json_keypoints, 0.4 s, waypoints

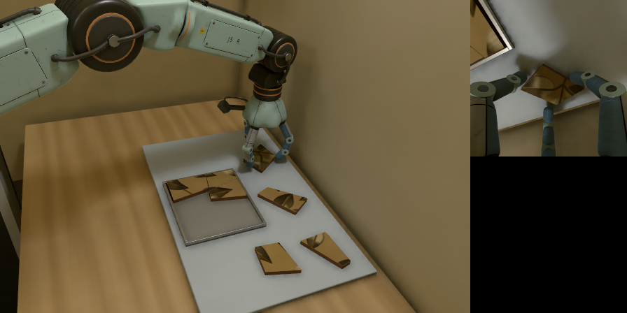R 652 94 35, 0 0 -100, 87 50 0, 72, tips 0 -44 147, 38 22 147, -38 22 147. Base. Camera 218 -543 580, 40 70 -59, 88 -46 6
{"arm": {"points": [652.5, 94.2, 154.5, 612.4, 71.0, 34.6, 692.2, 117.1, 34.4], "thumb": [0.0, -44.1, 146.8], "index": [38.0, 21.9, 146.7], "middle": [-38.4, 21.7, 147.1]}, "base": [0.0, 0.0, 0.000]}

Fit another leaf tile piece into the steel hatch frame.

{"arm": {"points": [652.3, 94.2, 143.8, 612.1, 70.9, 23.8, 692.2, 117.2, 23.7], "thumb": [0.0, -44.4, 146.9], "index": [37.9, 21.7, 146.8], "middle": [-38.8, 21.8, 147.1]}, "base": [-0.1, 0.0, 0.000]}
